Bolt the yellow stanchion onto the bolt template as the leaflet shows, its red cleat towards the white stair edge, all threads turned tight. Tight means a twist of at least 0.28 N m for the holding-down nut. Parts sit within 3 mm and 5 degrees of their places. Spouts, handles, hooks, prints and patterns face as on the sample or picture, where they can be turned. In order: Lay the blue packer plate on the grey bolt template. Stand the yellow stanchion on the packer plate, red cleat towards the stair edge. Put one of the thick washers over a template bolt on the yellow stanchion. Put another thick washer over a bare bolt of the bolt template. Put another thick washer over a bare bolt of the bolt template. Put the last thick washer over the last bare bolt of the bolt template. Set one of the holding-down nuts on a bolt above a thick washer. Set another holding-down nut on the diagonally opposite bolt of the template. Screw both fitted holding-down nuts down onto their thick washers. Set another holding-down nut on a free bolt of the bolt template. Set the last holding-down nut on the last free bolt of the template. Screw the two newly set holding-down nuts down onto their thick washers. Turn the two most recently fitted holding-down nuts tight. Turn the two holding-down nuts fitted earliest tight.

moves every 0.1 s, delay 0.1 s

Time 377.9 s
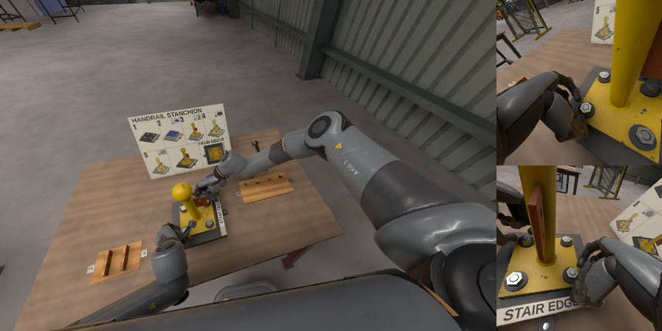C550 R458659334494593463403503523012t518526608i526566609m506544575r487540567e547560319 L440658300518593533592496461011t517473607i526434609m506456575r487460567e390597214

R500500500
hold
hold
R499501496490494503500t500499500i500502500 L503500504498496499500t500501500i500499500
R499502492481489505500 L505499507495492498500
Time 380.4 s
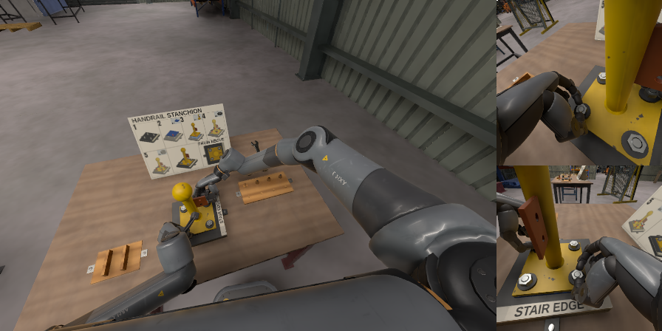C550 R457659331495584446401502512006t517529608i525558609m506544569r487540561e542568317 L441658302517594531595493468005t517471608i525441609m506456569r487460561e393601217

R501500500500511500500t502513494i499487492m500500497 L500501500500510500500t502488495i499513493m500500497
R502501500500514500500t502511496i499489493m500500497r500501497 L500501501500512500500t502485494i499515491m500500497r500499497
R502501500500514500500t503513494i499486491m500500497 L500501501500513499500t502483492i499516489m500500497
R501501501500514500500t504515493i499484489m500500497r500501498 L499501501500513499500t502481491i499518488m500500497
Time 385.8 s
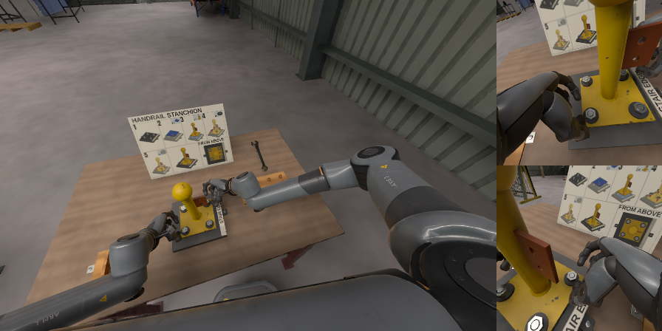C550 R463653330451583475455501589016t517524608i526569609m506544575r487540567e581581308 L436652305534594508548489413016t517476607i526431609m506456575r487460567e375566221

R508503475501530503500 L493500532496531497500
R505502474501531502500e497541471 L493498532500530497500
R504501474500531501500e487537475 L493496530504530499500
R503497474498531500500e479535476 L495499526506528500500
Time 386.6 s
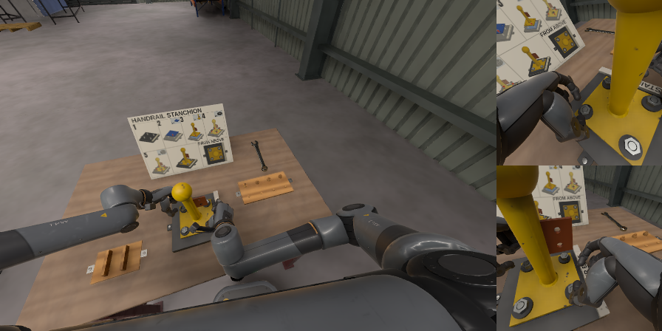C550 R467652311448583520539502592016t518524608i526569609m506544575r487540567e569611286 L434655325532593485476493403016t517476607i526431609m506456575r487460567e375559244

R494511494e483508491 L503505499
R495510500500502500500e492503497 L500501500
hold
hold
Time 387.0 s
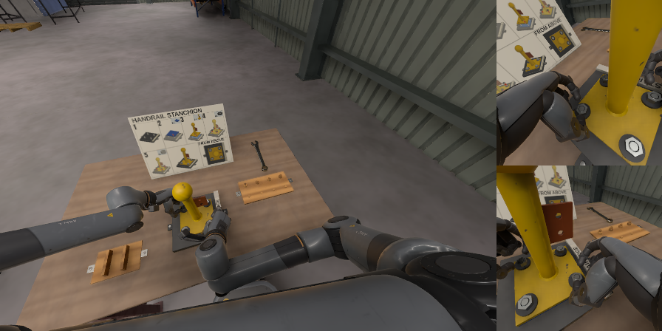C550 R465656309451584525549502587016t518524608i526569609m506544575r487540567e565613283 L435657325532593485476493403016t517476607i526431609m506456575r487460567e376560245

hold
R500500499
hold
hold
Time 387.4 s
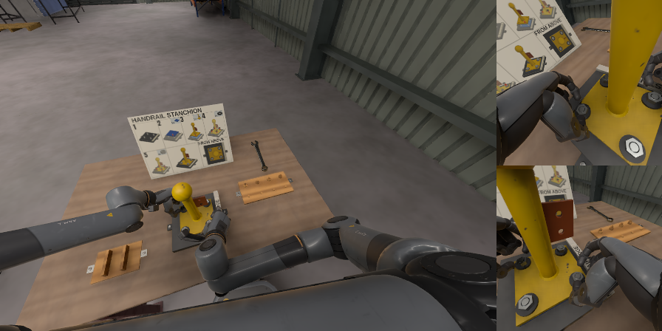C550 R465656309451584525549502587016t518524608i526569609m506544575r487540567e565613283 L435657325532593485476493403016t517476607i526431609m506456575r487460567e375560245

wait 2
R500504500t500505500i500495500 L501503500500500501500t500495500i500505500
R500507500 L502505500
Ri500494500 Li500505500
R500502499i500494500 L500501500i500505500
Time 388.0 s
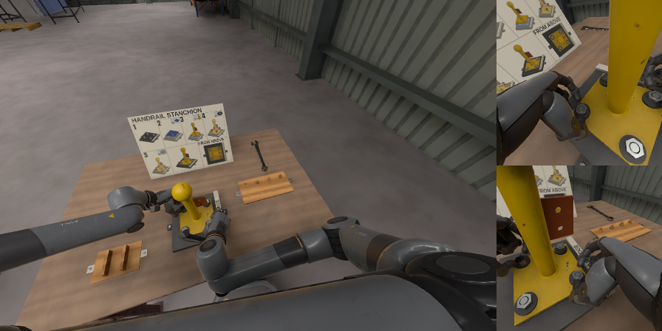C550 R465658309451584525549502587011t518527608i526565609m506544575r487540567e565613283 L435658325532594485476493403010t517473607i526435609m506456575r487460567e376562245

Rt500501500i500494500 L500500500501501500500t500503500i500505500
R501500500t500502500i500494500 Lt500504500i500505500
Rt500503499i500500499 L500500500500500500500i500505500
R500500500t500502498i500496497 Li499505500
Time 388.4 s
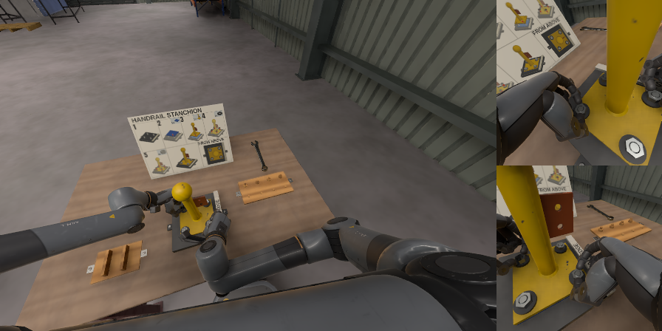C550 R465658309451584525549502587007t518529608i525560610m506544575r487540567e565613283 L435658325531594485475493403010t517475607i525440609m506456575r487460567e376562245

Rt501511495i499488493m500500498r500500498 L500500500t500497499i500502498
Rt502515493i499484491m500500497r500500497 Lt501489497i499507495m500500498r500500498
Rt501510495i499489494 Lt502482494i499514490m500500497r500500497
Rt501511495i499489494m500500497r500500497 Lt502482493i499516489
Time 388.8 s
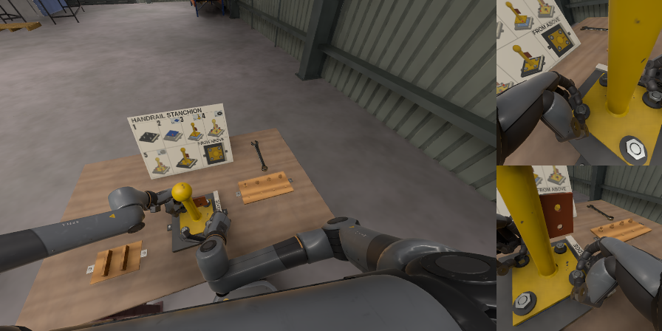C550 R465658309451584525549502587005t517530608i525559609m506544573r487540565e565613283 L435658325531594485475493403006t517472607i525442608m506456574r487460566e376562245

Rt502513494i499487492m500500497r500500497 Lt502487495i499513492m500500497r500500497
Rt502516493i499485491m500500497 Lt501493497i499509495m500500497r500500497
Rt503519491i499482489m500500497r500500497 Lt501491496i499511493m500500497
R500500499500503500500t503521490i498480487m500500497 L500501500500504500500t501489495i499513492m500500497r500500497
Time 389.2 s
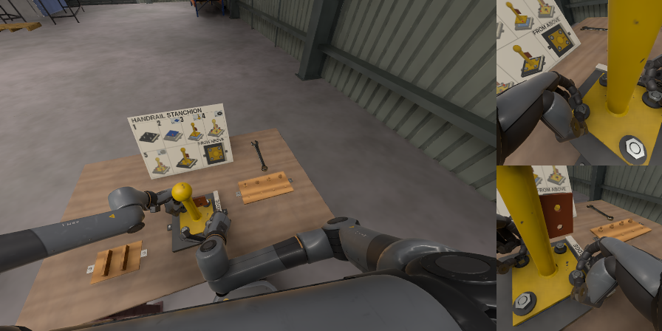C550 R465658309451584525549502587005t517530607i525559609m506544569r487540561e565614283 L435658325531594485475493403005t517471607i525442609m506456570r487460562e376562245

R500500499500506500500t503522489i498479486m500500497r500500497e492507489 L500501500500509500500t502487494i499515490m500500497
R500500499500508499500m500500497r500501497 L500501500500512500500t502485492i499517488m500500497r500500497e504481523
R500501498500509499500i498479485m500500497e489509483 L500501500500513501500t502482491i498518487m500500497r500499497
R500501498500510500500 L500501501500512501500i499519486m500500497
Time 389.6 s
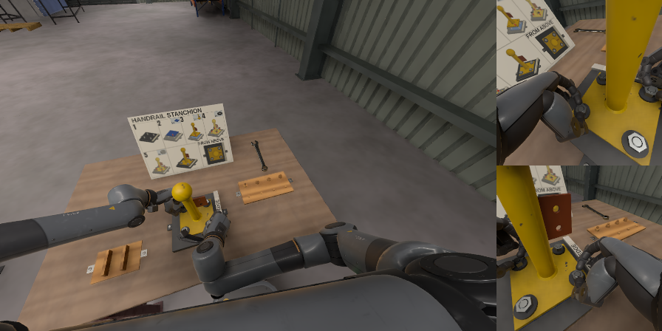C550 R465658309454584530557502582005t516531608i525559610m506544566r487541558e561617278 L435658325529594482463493407005t518471607i525442609m506456566r487460559e377555253

R500501499500509500500i498478484m500501498r500501499 L500501501500512500500t502481490
R500502499500509500500 L500501501500513500500m500499498r500499499
R500502499500510500500e488507486 L501501500500513500500
R501502498499510500500 L501501500500513500500
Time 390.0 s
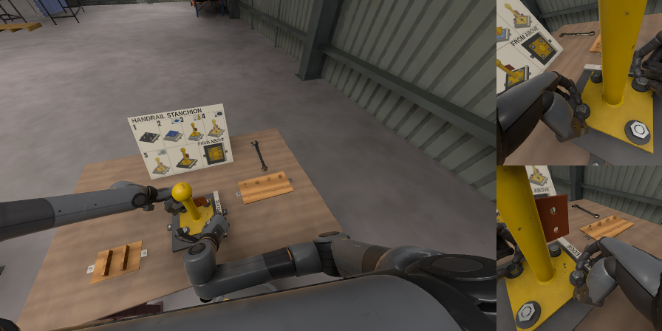C550 R465658309458583536567502574005t514531607i525560611m506545563r487542557e556619273 L435658326525594477447493415006t519471608i525441609m506455564r487458557e378555257

R501502498499510499500e488506483 L501501500499514500500
R501502498500510499500t508520490i498477482r500501500e487505482 L501500500499514500500
R501502498500510499500e487505482 L501500500500513500500
R502502498500510499500 L501500500501513500500
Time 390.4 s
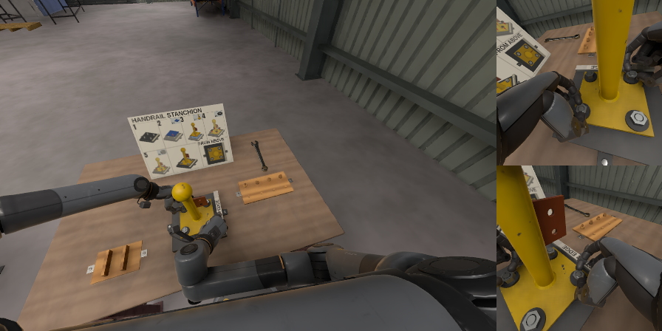C550 R465657308463584541576502565004t512532607i525560611m506545563r486542556e550621266 L435658326520594472432492427006t519471608i525441609m506455563r487458557e379558258

R502503498500510500500e487503485 L501500500500513500500
R502503498500510500500 L502500500500514499500
R502503498499510500500 L502501499500513499500e505505509
R502503498499508499500t511519491i498477480 L502501499500509500500
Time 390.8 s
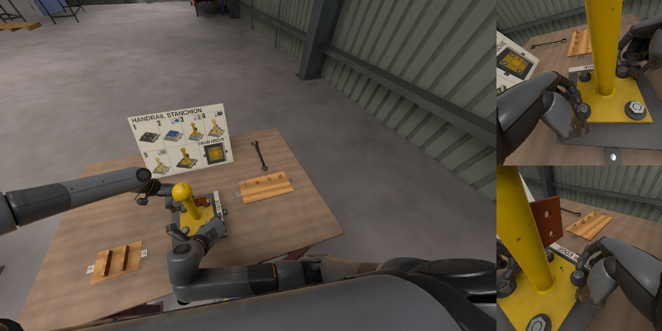C550 R465657308469584545584502554004t511532606i525560612m506545563r486543557e545622262 L435658326515594469420493440007t520471608i525441609m506455563r487458557e381561262

L501501498500505500500
L501501498
hold
Rt513519492 Lt499481489r500499500
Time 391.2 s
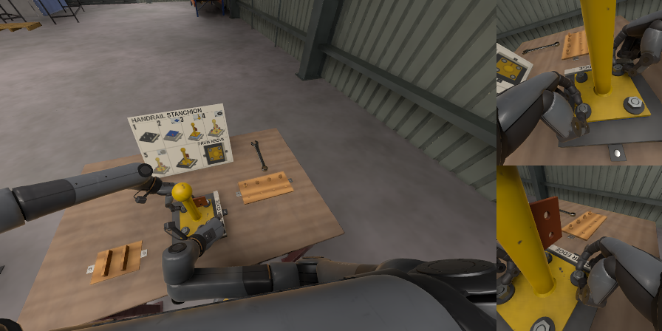C550 R465657308471584546586502551004t511532606i525560612m506545563r486543557e544622261 L435658326513594468417493445007t520471608i525440609m506455563r487458557e382561262

R502503498500504500500
R502503498500508500500e491498499
R502503498500509500500
R502503498499508499500t514519492i498476479
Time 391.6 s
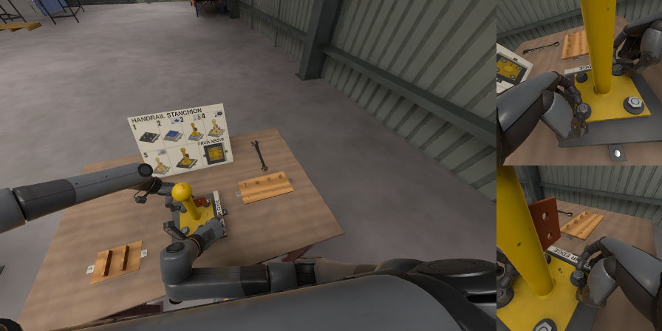C550 R465657308474583548589502545004t510532606i525560612m506545563r486543557e541621261 L435658326513594468417493445007t518471608i525440609m506455563r486457557e382561262

hold
hold
R500500500500500500500 L500500500500500500500
hold
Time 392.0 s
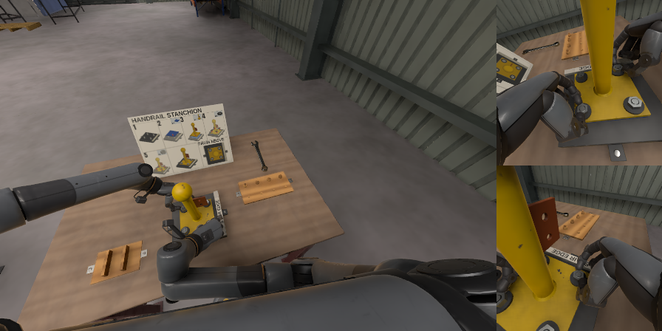C550 R465657308475584548590502543004t510532606i525560612m506545563r486543557e540621261 L435658326513594468417493444007t518471608i525440609m506455563r486457557e382561263

Rt516519492i499475478
hold
Rt514519492i499476480 Lt501481490i499519486
R501501499t508509497i499487491 L501500499500500500500t500491496i499510494
R502503499500501500500t500499500i500501500e501499503 L501501498500499500500t500501500i500501500
R502503498500500500500e503499507 L501501498500498500500i500499500
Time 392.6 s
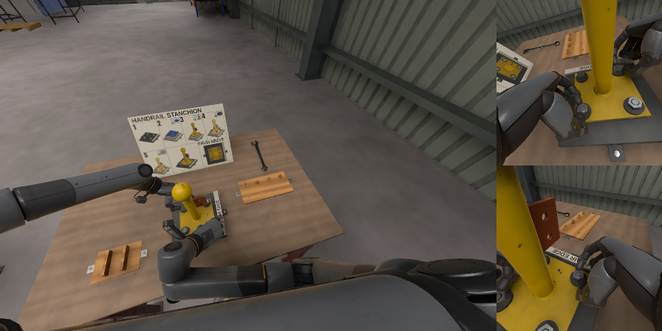C550 R465657308475584549590502544004t510532606i525561612m506545563r486543557e541621261 L435658326513594468418492443007t518471608i525441609m506455563r486457557e382561262

R502503499499499500500t500498500i500502500e504499508 L501501498500498500500t500502500i500498500
R501502500499498500500t499497500i500503500e503499506 L500501499500498500500t500503500i500497500
R500500500500499500500t499495501i500504500e501499503 L500501499t501504500i501496500
Rt502491503i501508499m500499505r500498504 Lt500506501i500493500m500501505r500502504
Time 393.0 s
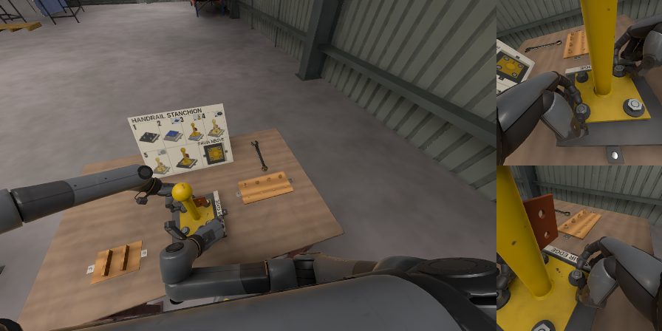C550 R465658308474584547589502546007t511530606i525563612m506545563r486543557e542621264 L436658326514594468420492441010t517474608i525438609m506455563r486457557e381560262

Rt505492502i500505498m500500506r500497506 Lt500502500m500500506r500502506
Rt506497501i500502498m500500506r500497507 Lt499499500i500497500m500500506r500502507
Rt504502499m500500506r500499506 Lt500497499m500500506r500501506
R500500500t502503500i500499499m500500505r500500504 Lm500501505
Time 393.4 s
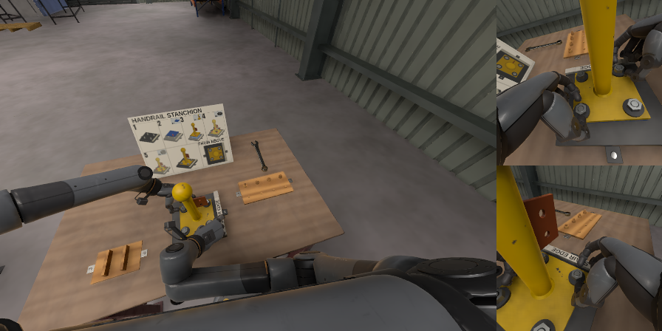C550 R465658308474584548589502545017t515523608i526568610m506545569r487540563e542621264 L436659326514594468420492441015t517476608i526433609m506455569r487459563e381560262

Rt501502500m500499505 Lm500501505r500500503
Rr500500502
R500500501t501500500
hold
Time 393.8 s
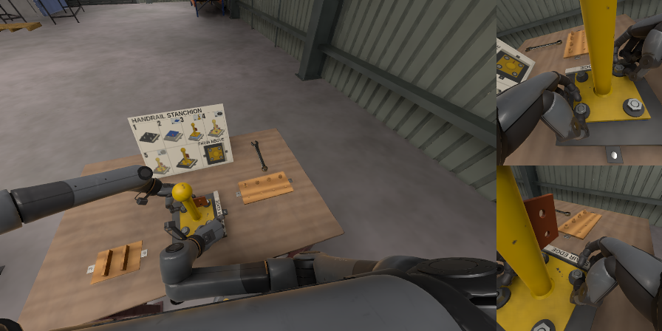C550 R465658308474584548589502545014t517526608i526567609m506544575r487540566e542621264 L436659326514594469420492441013t517475608i526433609m506456575r487460566e381560262

hold
L500500500500498500500
L499500500500491499500
L499500499500482499500
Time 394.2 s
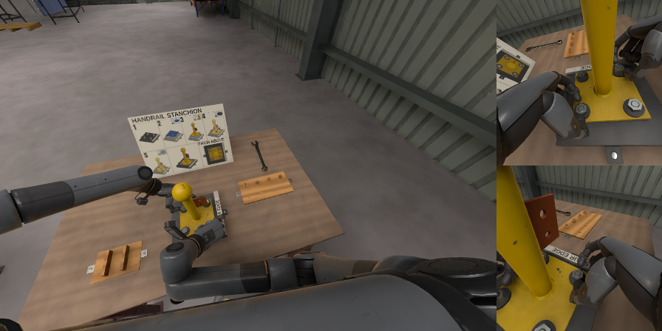C550 R465658308474584548589502545014t517525608i526567609m506544575r487540567e542621264 L436659326515594469421493439013t517475608i526433609m506456575r487460567e381560261

L499500498500478500500
L499499499500479500500
L500500499500487500500
L500500500
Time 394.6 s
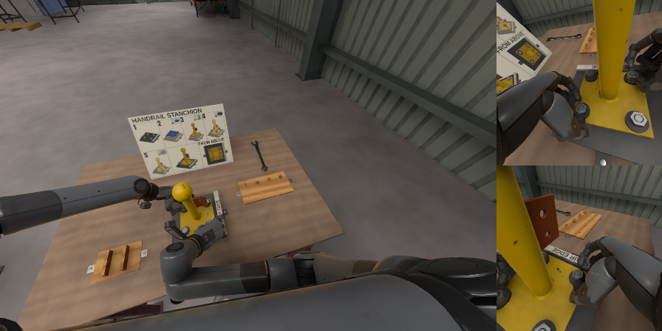C550 R465658308474584548589502545014t517525608i526567609m506544575r487540567e542621264 L435658326524594475442493419013t517475608i526433609m506456575r487460567e379556257

hold
L500500500
Lt500498500i500503499
Lt500496500i500506499
